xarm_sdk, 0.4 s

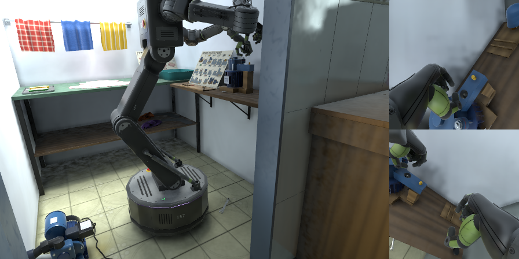R 474 -185 1049, 0 0 -100, 99 13 0, 23, tips 17 21 106, 17 73 107, 6 44 74, -10 40 66, -21 39 60. L 560 27 983, 0 1 -100, -96 28 0, 6, tips 18 -32 106, 18 -62 108, 6 -43 74, -10 -40 66, -22 -39 60. Base. Camera -316 -1296 1027, 35 88 -32, 93 -38 -3
right.set_servo_cartesian([474.3, -184.9, 1049.0, -179.9, 0.1, 97.8])
right.set_gripper_position(204)
right.move_thumb(16.8, 20.5, 106.1)
right.move_index(16.9, 73.2, 107.3)
right.move_middle(6.2, 43.9, 74.3)
right.move_ring(-9.6, 39.9, 65.8)
right.move_little(-20.8, 39.2, 59.9)
left.set_servo_cartesian([559.8, 26.8, 983.1, 179.8, 0.4, -106.1])
left.set_gripper_position(55)
left.move_thumb(17.6, -31.7, 106.1)
left.move_index(17.8, -62.3, 107.7)
left.move_middle(6.4, -43.3, 74.2)
left.move_ring(-10.3, -40.0, 65.9)
left.move_little(-21.7, -39.0, 59.5)
base.move(0.0, 0.0, 0.0)

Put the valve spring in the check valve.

right.set_servo_cartesian([474.1, -184.9, 1049.0, -179.9, 0.1, 97.7])
right.set_gripper_position(209)
right.move_thumb(16.8, 20.5, 106.2)
right.move_index(16.6, 74.0, 107.6)
right.move_middle(6.2, 43.9, 74.4)
right.move_ring(-9.7, 39.9, 65.6)
right.move_little(-20.6, 39.2, 59.9)
left.set_servo_cartesian([559.8, 26.1, 1002.1, 179.6, 0.4, -106.2])
left.set_gripper_position(56)
left.move_thumb(17.7, -31.2, 106.3)
left.move_index(17.4, -62.2, 107.6)
left.move_middle(6.3, -43.4, 74.4)
left.move_ring(-10.4, -40.0, 66.0)
left.move_little(-21.5, -39.5, 58.7)
